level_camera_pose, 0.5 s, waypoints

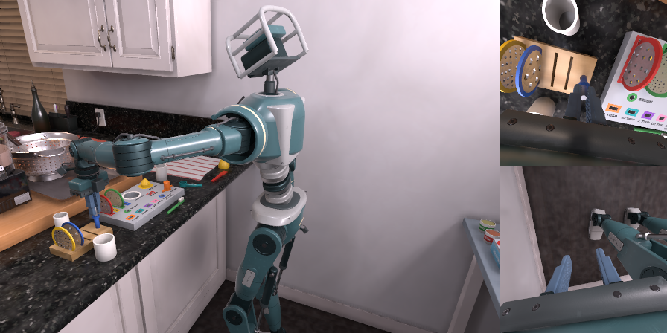R 229 1051 1415, -3 96 -27, -18 -28 -94, 40. L -492 523 906, 0 100 1, 36 -1 93, 9. Base. Camera 1529, 1 37 93, 100 -2 0
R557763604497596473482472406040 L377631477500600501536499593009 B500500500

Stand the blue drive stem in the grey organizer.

L385616488500600501536499593006
